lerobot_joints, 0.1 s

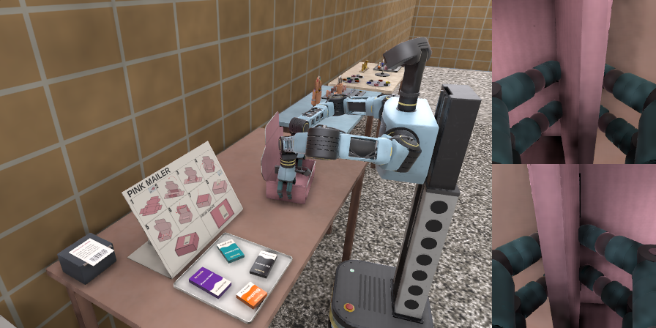R joints 80 32 -90 101 79 -91 -19, 450 -100 25, 0 -8 -100, 2 100 -8, 6, tips 19 -12 130, 19 10 128, -19 10 128, -19 -11 128. L joints 109 34 -123 106 -80 65 154, 450 134 30, 0 0 -100, 1 100 0, 15, tips 19 15 128, 19 -16 128, -19 -16 128, -19 15 128. Torso joints 601. Base. Camera 220 1323 789, 28 -84 -46, -95 -31 -2
{"right_j1.pos": 79.9, "right_j2.pos": 32.0, "right_j3.pos": -89.5, "right_j4.pos": 101.1, "right_j5.pos": 78.8, "right_j6.pos": -90.9, "right_j7.pos": -19.3, "right_grip.pos": 5, "right_thumb_x.pos": 18.7, "right_thumb_y.pos": -12.2, "right_thumb_z.pos": 129.5, "right_index_x.pos": 18.6, "right_index_y.pos": 9.7, "right_index_z.pos": 128.2, "right_middle_x.pos": -18.6, "right_middle_y.pos": 10.1, "right_middle_z.pos": 127.6, "right_ring_x.pos": -18.6, "right_ring_y.pos": -11.3, "right_ring_z.pos": 128.2, "left_j1.pos": 109.2, "left_j2.pos": 34.4, "left_j3.pos": -123.0, "left_j4.pos": 105.5, "left_j5.pos": -79.7, "left_j6.pos": 65.5, "left_j7.pos": 153.9, "left_grip.pos": 13, "left_thumb_x.pos": 18.8, "left_thumb_y.pos": 15.2, "left_thumb_z.pos": 128.0, "left_index_x.pos": 18.6, "left_index_y.pos": -15.6, "left_index_z.pos": 128.0, "left_middle_x.pos": -18.6, "left_middle_y.pos": -15.5, "left_middle_z.pos": 128.0, "left_ring_x.pos": -18.6, "left_ring_y.pos": 15.1, "left_ring_z.pos": 128.5, "t1.pos": 601.2, "forward.pos": 0.0, "left.pos": 0.0, "turn_left.pos": 0.0}

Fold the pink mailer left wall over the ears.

{"right_j1.pos": 79.6, "right_j2.pos": 32.1, "right_j3.pos": -89.6, "right_j4.pos": 101.0, "right_j5.pos": 78.8, "right_j6.pos": -90.6, "right_j7.pos": -19.6, "right_grip.pos": 0, "right_thumb_x.pos": 18.7, "right_thumb_y.pos": -10.0, "right_thumb_z.pos": 128.9, "right_index_x.pos": 18.6, "right_index_y.pos": 5.1, "right_index_z.pos": 126.3, "right_middle_x.pos": -18.6, "right_middle_y.pos": 4.9, "right_middle_z.pos": 126.1, "right_ring_x.pos": -18.6, "right_ring_y.pos": -4.4, "right_ring_z.pos": 125.8, "left_j1.pos": 109.2, "left_j2.pos": 34.2, "left_j3.pos": -122.9, "left_j4.pos": 105.3, "left_j5.pos": -79.6, "left_j6.pos": 65.6, "left_j7.pos": 153.8, "left_grip.pos": 0, "left_thumb_x.pos": 18.8, "left_thumb_y.pos": 2.0, "left_thumb_z.pos": 122.2, "left_index_x.pos": 18.6, "left_index_y.pos": 4.7, "left_index_z.pos": 118.1, "left_middle_x.pos": -18.6, "left_middle_y.pos": 4.8, "left_middle_z.pos": 118.0, "left_ring_x.pos": -18.6, "left_ring_y.pos": -8.3, "left_ring_z.pos": 116.3, "t1.pos": 601.0, "forward.pos": 0.0, "left.pos": 0.0, "turn_left.pos": 0.0}
